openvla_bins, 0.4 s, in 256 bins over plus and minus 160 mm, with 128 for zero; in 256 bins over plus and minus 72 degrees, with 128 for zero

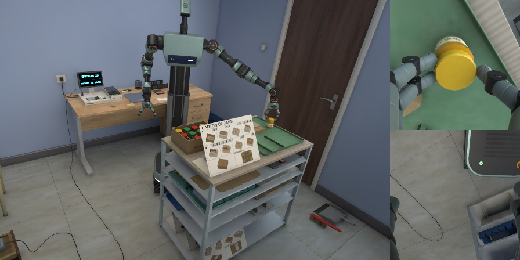R -427 -123 2291, -8 89 45, 98 -1 19, 126, tips 0 -75 146, 12 74 147, -12 74 147. L 631 -93 2122, 0 90 44, 100 3 -7, 44, tips 0 33 145, 12 -28 147, -12 -28 146. Base. Camera 1751, 9 -89 -45

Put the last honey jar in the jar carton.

128 128 128 128 128 128 255 128 128 128 128 128 128 128 128 128 128 127 127 128 128 128 48 128 105 120 128 144 123 128 144 123 128 128 128
